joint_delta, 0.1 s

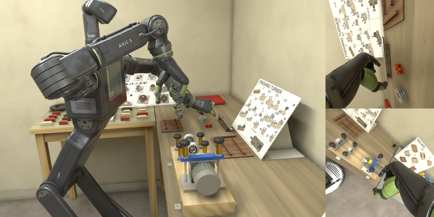R joints 127 68 -99 111 104 -94 27, 386 -300 1169, -33 -10 -94, 90 27 -34, 26, tips 15 18 124, 15 75 126, 7 44 74, -10 40 66, -22 39 60. L joints 67 68 -100 119 2 -75 44, 472 400 898, 23 75 -62, -96 29 0, 36, tips 15 -12 124, 16 -82 125, 6 -44 74, -10 -40 66, -22 -39 60. Torso joints 450. Base. Camera 551 -1118 1407, -21 93 -29, 98 20 -5

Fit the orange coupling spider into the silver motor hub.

R500500500500500500500500t500500500i500500500m500500500r500500500l500500500 L477489495480475509522501t500500500i500500500m500500500r500500500l500500500 B500500500
